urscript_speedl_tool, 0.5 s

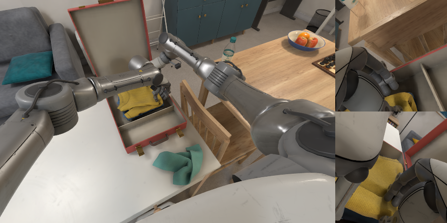R -91 622 655, -16 99 -4, -96 -16 -22, 24, tips 15 31 134, 25 71 135, 6 71 135, -11 71 131. L -35 624 546, -13 99 -10, -77 -16 -61, 26, tips 15 -29 134, 24 -72 135, 6 -70 135, -11 -72 131. Base. Head -24 53. Camera 682, 0 80 59, 100 0 0

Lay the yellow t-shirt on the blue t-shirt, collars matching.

speedl(in_tool([0.001, 0.004, -0.047, 0.02, -0.01, -0.02]), a=5) # right
rq_move(195) # right
set_thumb([0.000, 0.000, 0.000]) # right
set_index([0.000, 0.000, 0.000]) # right
set_middle([0.000, 0.000, 0.000]) # right
set_ring([0.000, 0.000, 0.000]) # right
speedl(in_tool([0.002, 0.007, -0.047, 0.03, 0.00, -0.01]), a=5) # left
rq_move(181) # left
set_thumb([0.000, 0.000, 0.000]) # left
set_index([0.000, 0.000, 0.000]) # left
set_middle([0.002, 0.001, -0.001]) # left
set_ring([0.000, 0.000, 0.000]) # left
set_base([0.000, 0.000, 0.000])
set_head([0.00, 0.00])
